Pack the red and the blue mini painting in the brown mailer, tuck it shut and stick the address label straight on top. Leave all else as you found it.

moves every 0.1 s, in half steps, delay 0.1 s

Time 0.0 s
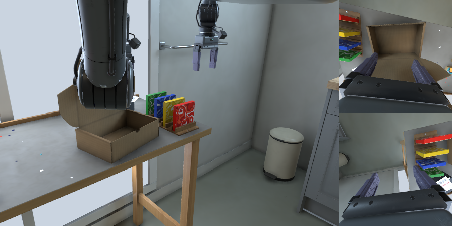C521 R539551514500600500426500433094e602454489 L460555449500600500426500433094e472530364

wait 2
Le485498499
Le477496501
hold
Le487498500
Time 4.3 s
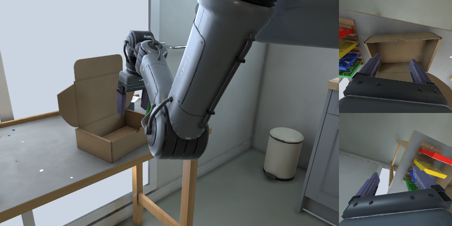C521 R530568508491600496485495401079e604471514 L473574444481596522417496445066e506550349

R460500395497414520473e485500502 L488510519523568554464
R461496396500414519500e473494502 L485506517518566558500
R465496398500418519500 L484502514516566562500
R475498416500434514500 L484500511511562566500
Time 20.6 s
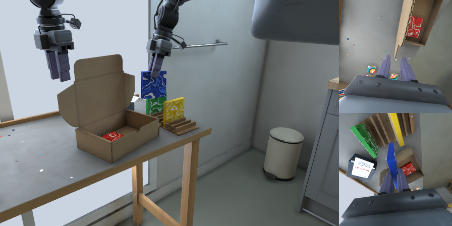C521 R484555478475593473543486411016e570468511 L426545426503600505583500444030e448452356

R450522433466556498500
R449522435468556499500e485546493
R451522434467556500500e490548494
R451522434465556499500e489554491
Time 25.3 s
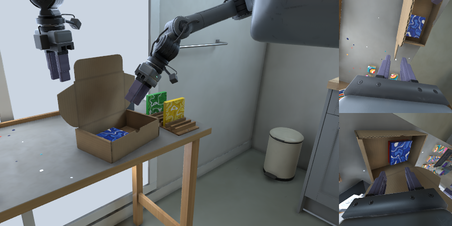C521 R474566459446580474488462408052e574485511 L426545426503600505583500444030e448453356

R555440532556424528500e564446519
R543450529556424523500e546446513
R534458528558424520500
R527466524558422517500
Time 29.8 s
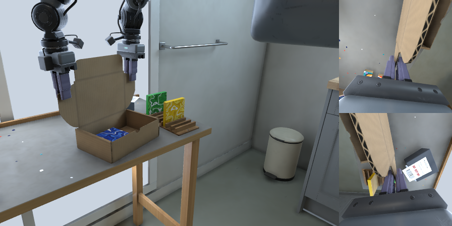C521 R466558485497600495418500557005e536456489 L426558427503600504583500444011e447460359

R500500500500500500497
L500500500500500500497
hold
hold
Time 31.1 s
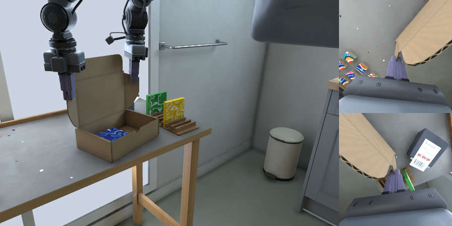C521 R470558481494600499468499595003e541460494 L432558425499600506600501505003e445465352

R507502478501558503500 L521500504502442501500
R502500478501558503500 L520502506504442500500
R499502478501558503500 L519502507504442500500e501494503
R499502478500556504500 L520502510504442500500e504486509
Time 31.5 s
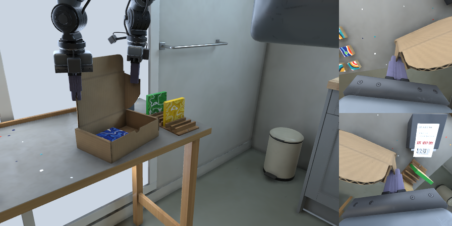C521 R471558477492600502507498600003e541462495 L436558425495600506591501542003e444467352

R497502479500556504500 L517502511503442502500
R497502479499556506500e495512497 L518502509505444503500
R503506476503548514500e502506501 L523506505514452508500
R513514475510536522500 L527514498519464519500
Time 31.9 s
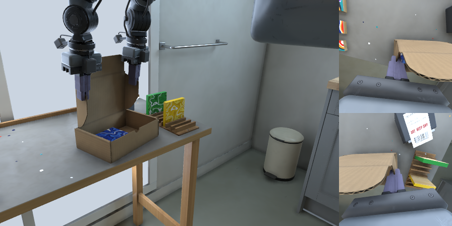C521 R470559472489599507552500585003e541465495 L441559428489599507560501580003e445467353

R525522475519520531500 L532522487522482528500
R531526477524506536500 L532526480527496536500
R533532478526498538500 L533532478528500539500
R532536480528498539500 L532536480527500540500
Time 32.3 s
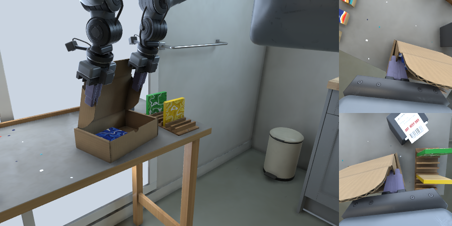C521 R475563467469593522563502578003e544468498 L446563425469593521550498586002e443471348

R528540482528498539500 L528540482527502540500
R524542484528498539500 L522542483525502539500
R520544487528498539500 L520544487525502539500
R516546489528500539500e477578465 L517544487525502539500e522550537
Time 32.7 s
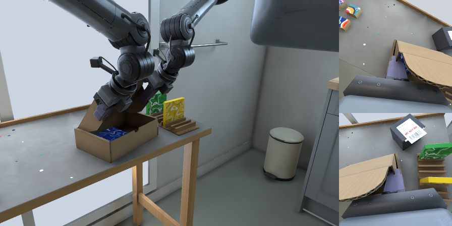C521 R482572463441569541560504580002e541482494 L453572421440569540552495585002e445484351

R514544490527500536500 L514544490523500538500
R509536494522498528500 L509536494520500532500
R501510498507498507500 L500510500505502510500
R493482503491500485500 L492482505488502485500
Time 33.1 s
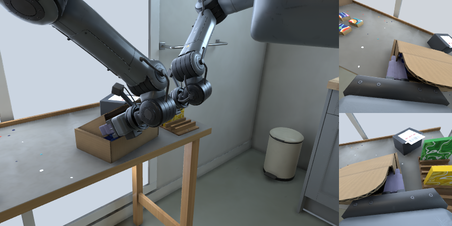C521 R485580461426545550558504581002e538494488 L456581419426545550554495584002e450491359

R487470509483500475500 L490468508483500475500
R489470507484500476500 L491468506484500476500
R495480504491500485500 L495480504491500485500
Le497502486
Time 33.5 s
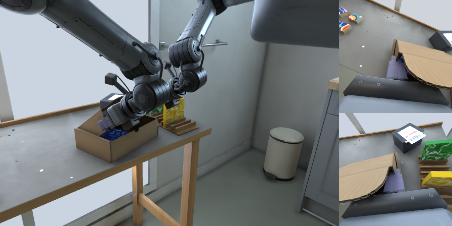C521 R483574462436562544559504580002e540483493 L454575419435562544553496584002e445485350

R500500500500500500500
hold
hold
hold
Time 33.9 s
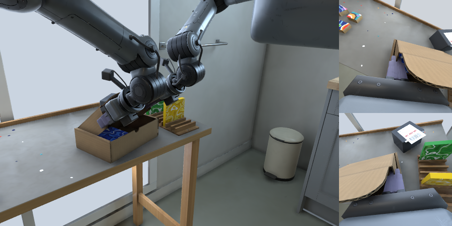C521 R483574462436563544559504580002e540484494 L454574420436563544553496585002e445486349

R500500500500500500528 L500498500499500502528
hold
L500500500
R498500499
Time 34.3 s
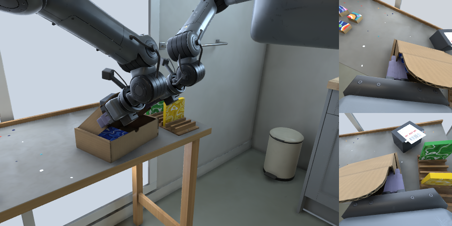C521 R483574462436563544559504580008e540484494 L454574420436563543553496585002e445487349

hold
hold
hold
hold
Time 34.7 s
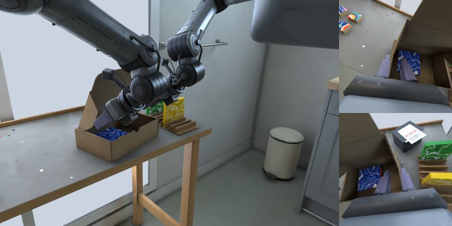C521 R483574462436563544559504580030e540484493 L454574420435563543553496585030e445487349

hold
hold
R518480494498500499540 L515482491500500496500
R533460492496500500540 L528464482503500492500
R531460510489500498540 L521466485506498480500
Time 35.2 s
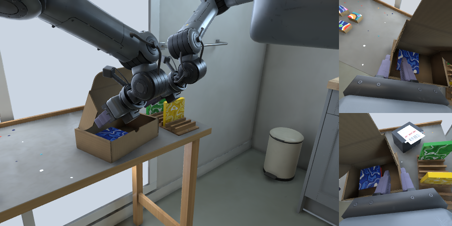C521 R486570461436564543559505580030e544487496 L457570418438565544553494584030e445491344

R521466534483500497540e560414554 L505476496508494468500
R514466546479500496540e591414562 L495476504511494464500
R512466548473498495531e616428560 L500480500512494458500
R494462562460496492500e640438552 L498476496520488442500e496464394
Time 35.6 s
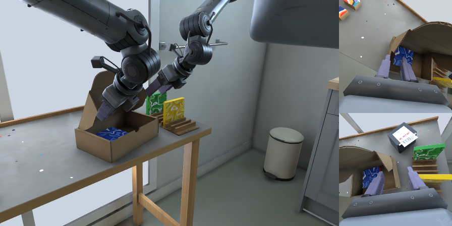C521 R490563470439572532560516579078e562470508 L458566417455576546545474586030e441481331

R466458573450492490500e635470540 L488468500527482430500
R430472563447486486500 L481464500532478426500
R406496540451484484500 L480470497532478426500
R392514515460484485500 L477470495532480426500
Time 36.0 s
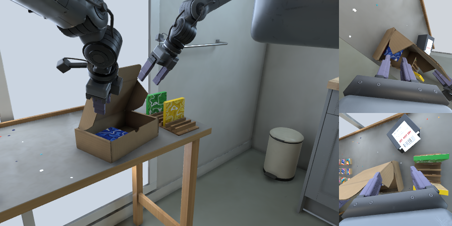C521 R477557483446584498556538574080e576466512 L455559417490580560507441580030e444479305

R394532493467484484500 L477470495533482424500
R398546471473486483500 L479470496533484424500
R405554459478486482500 L478470498535488425500e519518462
R414560449483484482500 L479470499535494425500
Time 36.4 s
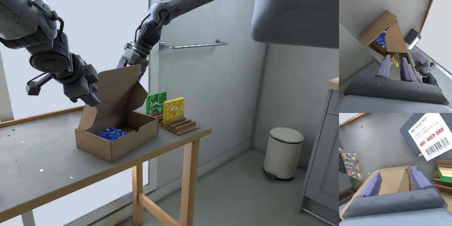C521 R454567478459587473553547571080e550473502 L450552416522558578461432562030e449482293

R425566443487484483500 L481470500535502425500
R436570436489486484500 L487470501535510430500
R447568434491488485500 L489470503533516436500
R461560442494490487500 L492476505527518449500
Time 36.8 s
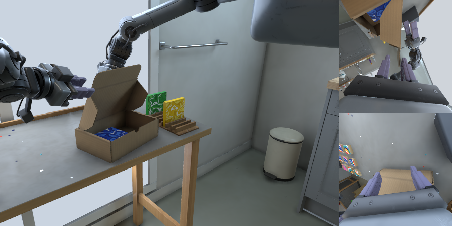C521 R439582463475588460551547572080e526486477 L446545416548517586431448549030e450493295

R472544454496492491500e448554387 L495484504521514463500
R484520476500494496500e478530434 L500492504513508480500
Re494508480 L502498501
hold
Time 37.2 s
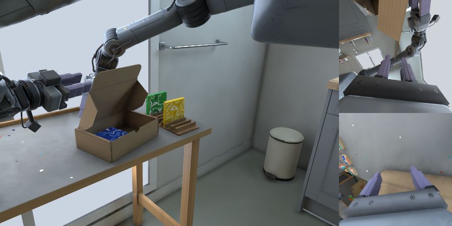C521 R436588457481589458549545574080e519494461 L446543417556500583426455550030e451500300

hold
hold
R502502501 L502500504500500500496
R510516495 L515500521
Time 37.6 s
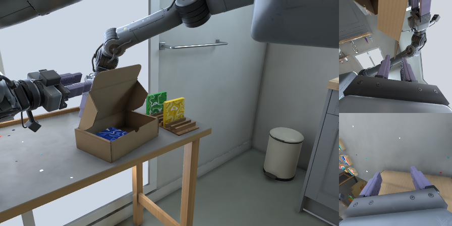C521 R436588457481589458549545574080e519494462 L446543417556500583426455550030e451500300

R518528490 L528500539
R521524489500502500500 L534500547501500503500
R515512488 L529500544501500503496
R507504493 L516500527
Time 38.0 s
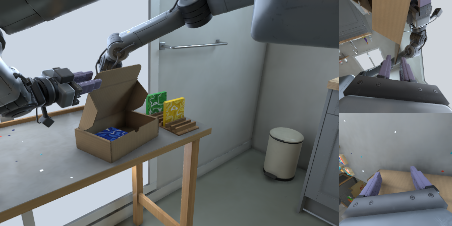C521 R440593455480589459550545574080e522494466 L452543426556500583426454550022e450502305

L505500508500500500496
R501500498
L500500500500500500496
L500500500
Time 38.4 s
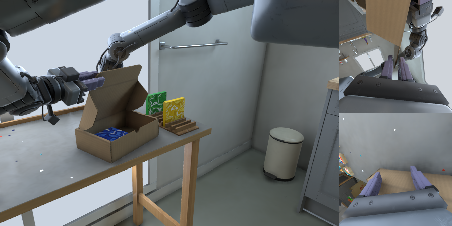C521 R440593454481589459550545574080e522494467 L453543427556500583426454550014e450502306

L500500500500500500496
hold
L500500500498500499497
hold
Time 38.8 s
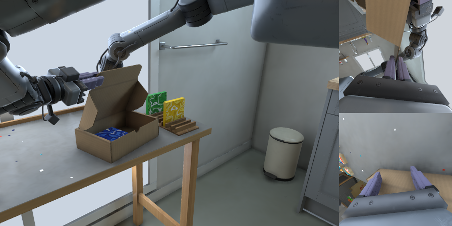C521 R440593454480589459550545574080e522494467 L453543427556500583426455550004e450502306

L504502498502500501497
L521518485510500514500
L541536472517500525500
L554554463522500533500
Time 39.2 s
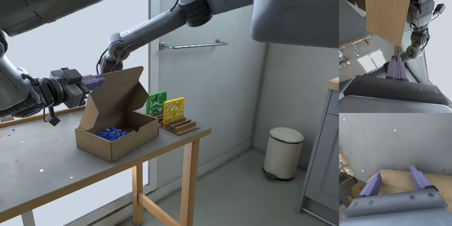C521 R440592454480589459550545574080e522494467 L456545425556500583432443546002e451502303

L562572458524500536500e508512486
L553576465528500539506
L544580471528500541500
L538586474527500540500
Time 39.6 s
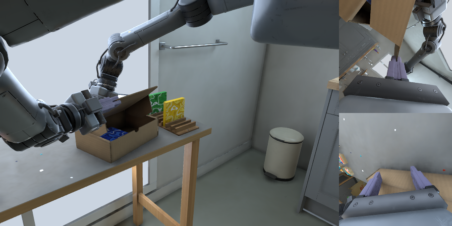C521 R440593454480589459550545574080e522494467 L468561417556500583453417532002e453506301

L532590480525500539500
L523584486524500536500
L515572491520498529500
L509544496511498516500
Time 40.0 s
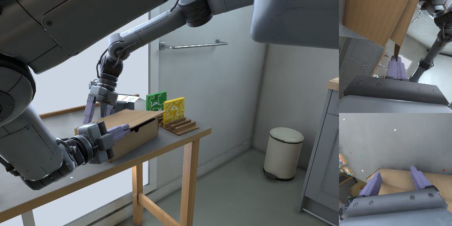C521 R440593454480589459550545574080e522494467 L473578413556499583478404514002e456514306

L504518498505500508500
L498498499509500515500
L497490501520500532500
L492484505533500549500
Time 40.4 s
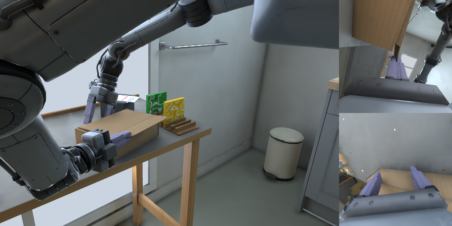C521 R440593454480589459550545574080e522494467 L474580413556500583489401507002e456515307

L487480509540500560500
L481476512544498565500
L476478516546498566500e485482524
L474484519547500565500
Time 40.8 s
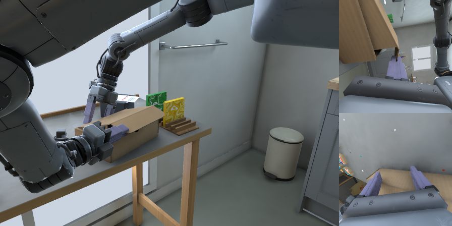C521 R440593454480589459550545574080e522494467 L470575415556501583538411474002e452510311

L473490521543500563500
L475494517537498554500
L480496513528498541500
L490500508516498524500
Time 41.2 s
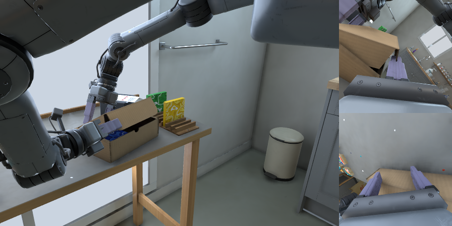C521 R440593454480589459550545574080e522494467 L465574419556500583568443454002e451510316

L498500503504498505500
L503496499493500489500
L505492496484500473500
L509488494473500460500
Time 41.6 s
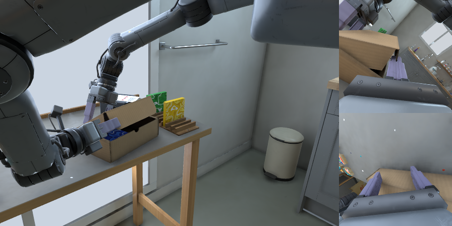C521 R440593454480589459550545574080e522494467 L466573419556500583564437456002e451509315

L511484493467498451500
L511482493466498448500
L509482494466498448500
L506484494471500456500
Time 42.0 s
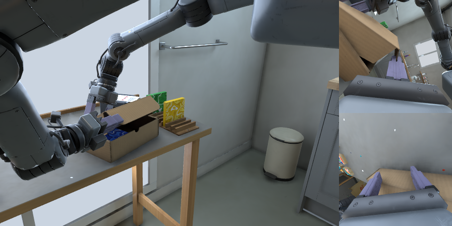C521 R440593454480589459550545574080e522494467 L468569417556500583535409477002e451507309

L505488496478500467500
L504494498488498481500
hold
hold
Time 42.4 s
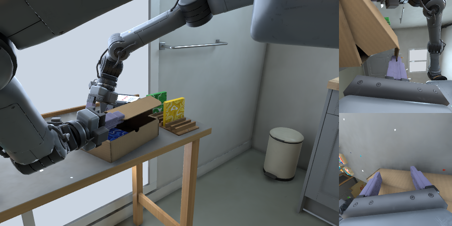C521 R440593454480589459550545574080e522494467 L469567417556500583520403487002e451506307

hold
L500500500500500500528
hold
hold
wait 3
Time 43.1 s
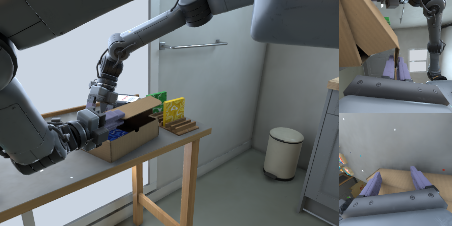C521 R440593454480589459550545574080e522494467 L469567417556500583520403487028e451506307

hold
hold
L484498476502498501540
L470494458503492502540
L472480461510468511540e512482444
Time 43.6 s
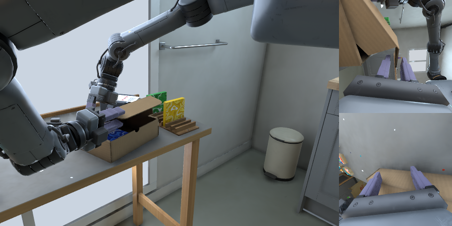C521 R440593455480589459550545574080e522494467 L467567413555500584521403486030e452505303

L488460478516448524540e517474428
L508446491513452543540e514458429
L523440500506466563534
L532448517498492574500
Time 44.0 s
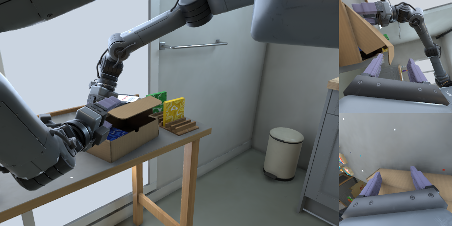C521 R440593454480589459550545574080e522494467 L465559409529500596543410488074e454500292

L536468529492518577500
L531484541489536574500
L525498546491548567500
L520508555493554564500e455454587
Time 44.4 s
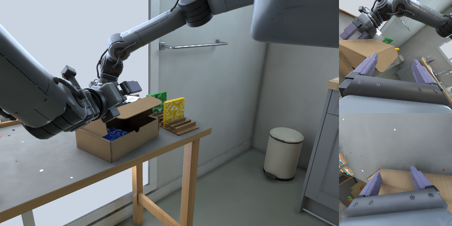C521 R440593454480589459550545574080e522494467 L473551416534523591586452480094e449486294

L515516559495558561500
L508520562497562554500
L505524560498562548500
L505522553500552538500
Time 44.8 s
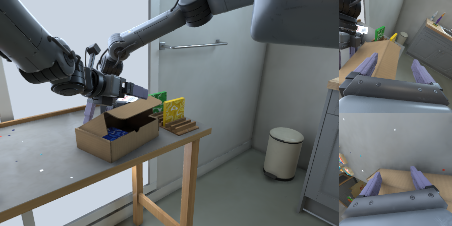C521 R440593454480589459550545574080e522494467 L475555429556545569581490442094e441477321

L503518540501540529500
L501510522499522516500
L499502506500506504500
hold
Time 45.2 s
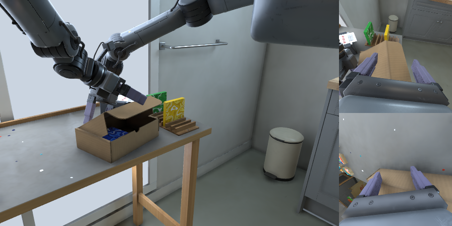C521 R440593454480589459550545574080e522494467 L476558437562556555564503423094e441473334

L501500498
L503504499502500501500
L509524496506502506500e500520496
L514542492510506511500e501532498
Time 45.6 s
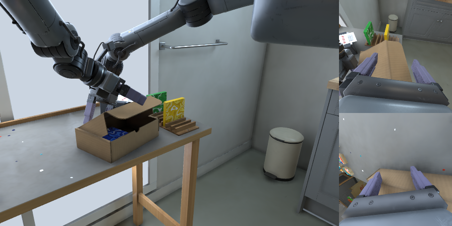C521 R440593454480589459550545574080e522494467 L476559436562556555564505423094e441475334

L508540498511510516500
L496528510511514521500
L495520511509518527500
L498518511509520531500
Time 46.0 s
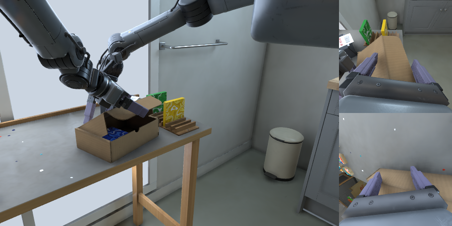C521 R440593454480589459550545574080e522494467 L477567436559560554555519419094e442476338

L501516510506522532500
L498518511501520532500
L490522515490512531500
L483526520479500529500e512476557
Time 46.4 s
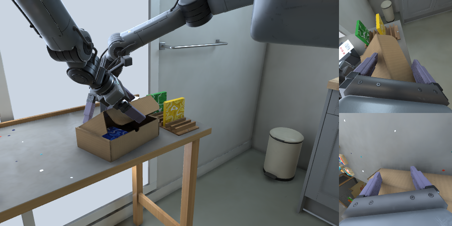C521 R440592455480589459550545573080e522494467 L477571438551571549536533413094e443470347

L477524521471492527500e514488556
L478522517470488526500e520482562
L479516515471486527500e524478564
L480514513472486530500e528490565
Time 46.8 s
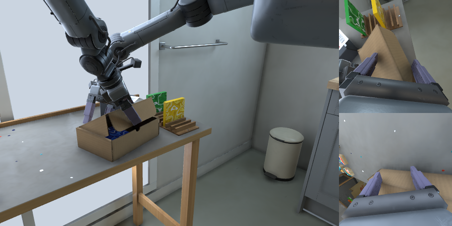C521 R440593455480589459550545574080e522494467 L473575442533587536536523410094e447467359

L484512511474488531500e529492563
L487514509477488533500
L492518505479490534500
L499524502481490531500
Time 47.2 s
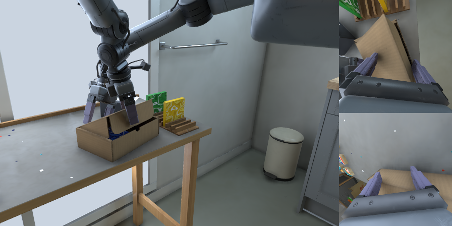C521 R440592455480589459550545574080e522494467 L471578444509597520540515410094e454465373

L506522499479488508500
L510522495476486485500
L511524497478482475500
L510526499483482475500
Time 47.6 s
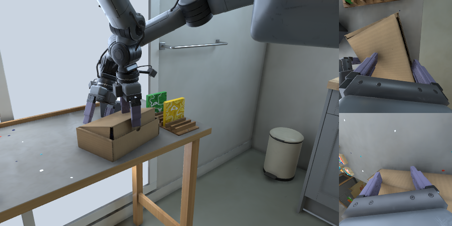C521 R440592455480589459550545574080e522494467 L472582444507600507548503412094e459469380

L508518498488490485500
L504508498494496494500
hold
hold
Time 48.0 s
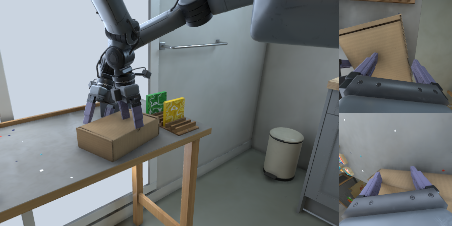C521 R440592455480589459550545574080e522494467 L473584445515599502553494415094e460472382

R497472505498500499460 L501480494
R493444515498502499460 L497454489499496497500
R501436543496512502460 L475446472506490494500
R519444568491522506460 L455456448513484491500
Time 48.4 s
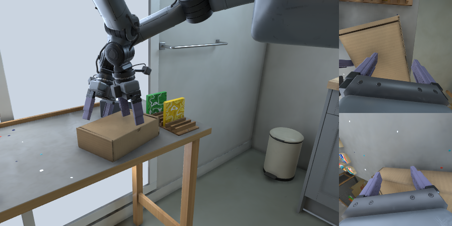C521 R439585457479589458551546573069e524487474 L472578443516599503555494416094e456466375

R539456588485530509500 L447466434516480486500
R552468598479538511500 L443472429516478486500
R564478601478542510500 L440474430517476487500
R568486599476544508500 L441474428517476487500
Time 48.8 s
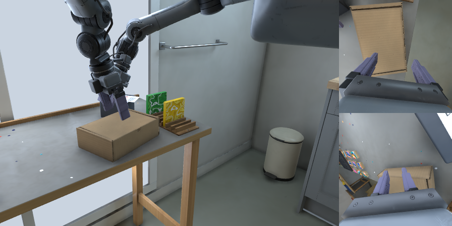C521 R448576477462581456564557552036e547486498 L460570429523596518567498425094e443464348

R571492598474546507500 L440474427517478487500
R571498598471546508500 L440474430517480487500
R571502601471546508500 L445478433516480486500
R569506597472544506500 L452480441514482490500
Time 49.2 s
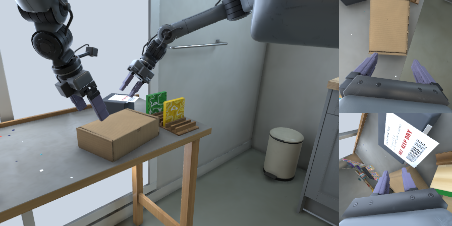C521 R464574499442570458572568514036e574492509 L446564413527590535578500438094e441465321

R557508583478536505500 L472488466509488494500e507500448
R542506562483526504500 L492496490e503496488
R522502537492514502500
R506502513497506501500
